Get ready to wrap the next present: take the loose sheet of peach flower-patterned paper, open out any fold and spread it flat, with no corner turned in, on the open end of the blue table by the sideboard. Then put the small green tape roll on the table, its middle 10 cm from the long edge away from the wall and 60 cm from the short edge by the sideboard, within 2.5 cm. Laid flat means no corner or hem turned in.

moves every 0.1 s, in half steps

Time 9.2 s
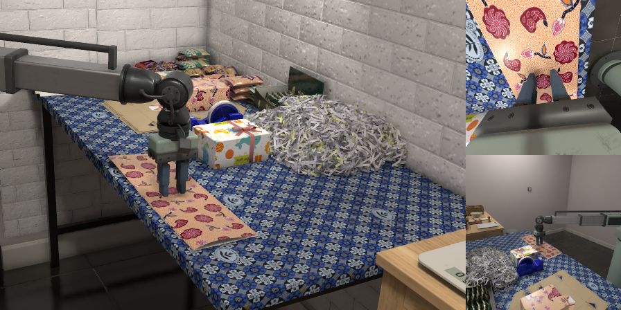C523 R476654555500600501412500453030e453596557

R557506410
R562506411
R567506420
R578506432
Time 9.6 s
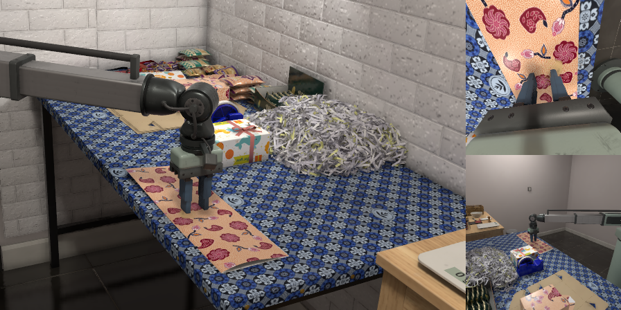C523 R489654537500600501412500453030e466596541

R588506442
R593506458
R592506473
R582506485
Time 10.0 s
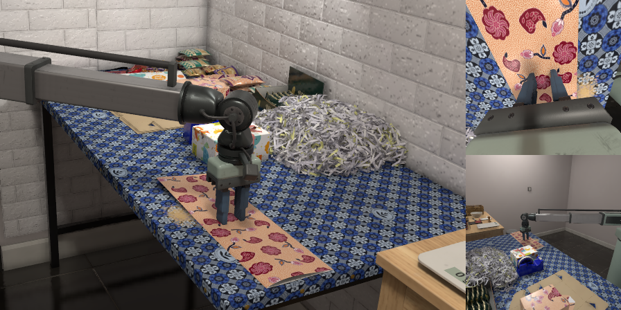C523 R509654526500600501412500453030e485596532

R565506495
R547506498
R531506499
R516506499
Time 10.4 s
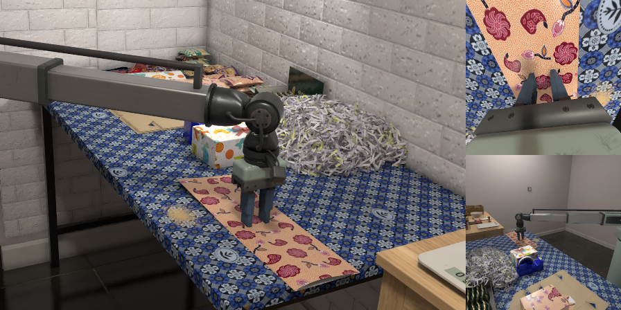C523 R520654525500600500412500453030e496596531

hold
hold
R502506501500502500500
R502506501500518500500
